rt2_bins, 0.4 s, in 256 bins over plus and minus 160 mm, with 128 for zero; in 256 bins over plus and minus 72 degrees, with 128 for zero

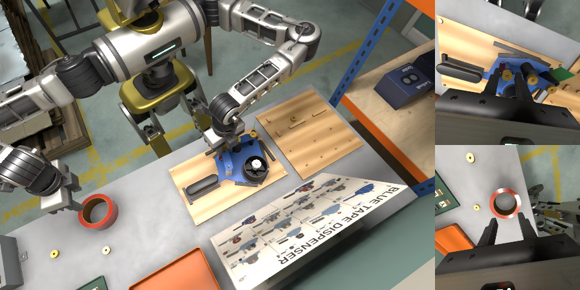R 264 -406 1005, 0 0 -100, -96 29 0, 44. L 364 11 937, -1 -1 -100, 4 100 -1, 32. Base. Camera 653 -209 1659, -38 26 -89, 61 79 -3

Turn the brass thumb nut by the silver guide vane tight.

0 128 128 128 128 128 128 153 128 128 128 128 128 108 255 128 128 128
